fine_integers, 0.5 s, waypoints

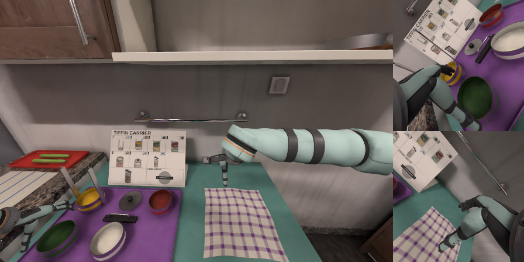R 526 -71 246, 0 0 -100, 100 0 0, 81, tips 13 -10 103, 18 89 104, 3 90 105. L 407 504 95, 0 0 -100, -97 24 0, 81, tips 13 24 95, 18 -103 95, 4 -104 97. Base. Camera 170 6 575, 90 4 -43, 4 -100 -1
52608,-7129,24584,-22208,-22209,39,8060,1260,-1034,10330,1784,8898,10428,338,8962,10528,40708,50390,9475,-19369,24729,-36,8060,1269,2449,9519,1783,-10303,9537,377,-10397,9673,0,0,0

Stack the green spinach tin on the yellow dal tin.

52620,-7114,24569,-22212,-22214,49,8060,1258,-1031,10331,1784,8896,10429,337,8961,10529,40395,50391,8042,-19388,24805,-16,8037,1270,2249,9619,1783,-10103,9638,377,-10197,9773,-1,-9,2
